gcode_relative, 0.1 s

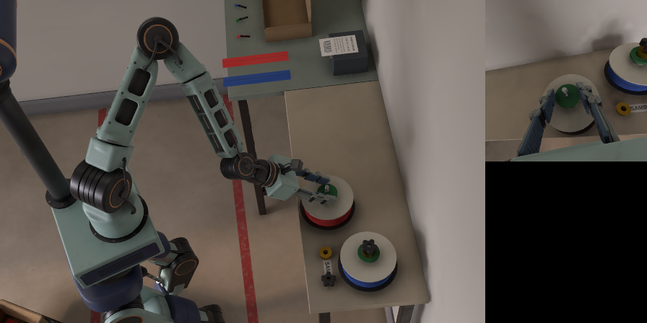R 541 -126 915, 72 -18 -67, -24 -97 0, 49. Camera 122 -928 2346, 15 56 -81, 90 -41 -12

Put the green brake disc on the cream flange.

G91 G1 X0.0 Y0.0 Z0.0 A0.0 B0.0 C0.0 S71.8
